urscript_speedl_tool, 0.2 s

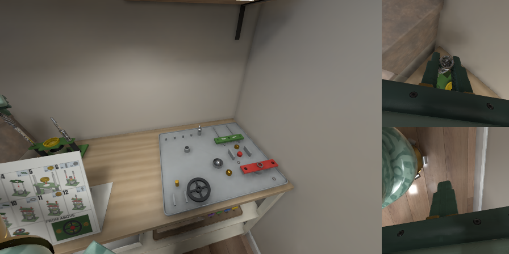R 305 950 -96, 11 98 17, 91 -17 37, 0. L -774 281 448, -49 70 51, 72 0 70, 20. Base. Head 20 38. Camera 1416, 0 61 79, 100 0 0

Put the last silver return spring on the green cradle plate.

speedl(in_tool([0.000, 0.000, 0.000, 0.00, 0.00, 0.00]), a=5) # right
rq_move(255) # right
speedl(in_tool([-0.030, -0.002, 0.029, 0.00, 0.00, 0.00]), a=5) # left
rq_move(213) # left
set_base([0.000, 0.000, 0.00])
set_head([0.00, 0.00])
